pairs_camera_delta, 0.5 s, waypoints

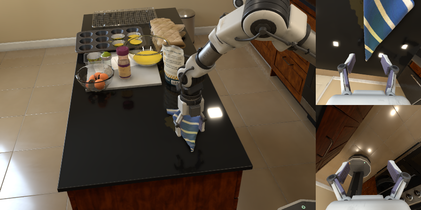R 386 -290 1626, 4 81 58, 61 -48 63, 96. L 108 84 1135, 3 81 58, 96 -18 20, 70. Camera 1725, -3 -81 -58

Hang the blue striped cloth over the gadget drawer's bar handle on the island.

R: position x=+1 y=+0 z=+1 rotation rx=+0.0 ry=-0.1 rz=+0.1 | L: position x=-6 y=-40 z=+19 rotation rx=-1.7 ry=-36.4 rz=-26.1 grip=+6
